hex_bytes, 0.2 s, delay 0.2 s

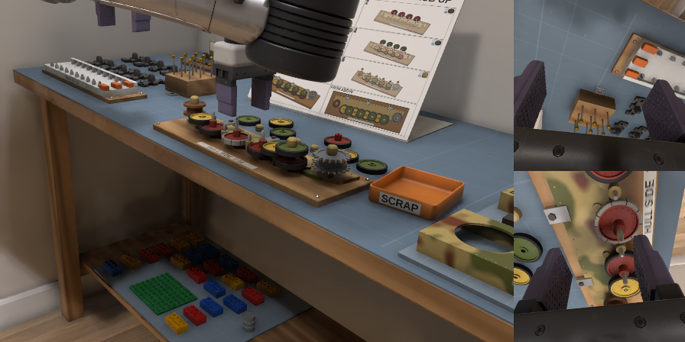R -12 240 913, 1 100 1, -76 1 -65, 61. L -261 143 1143, 0 100 0, -79 0 61, 94. Base. Camera 323, 2 37 93, 100 -4 0

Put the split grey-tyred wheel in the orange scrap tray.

8038108A28008008005A2800800800800800800000800800800
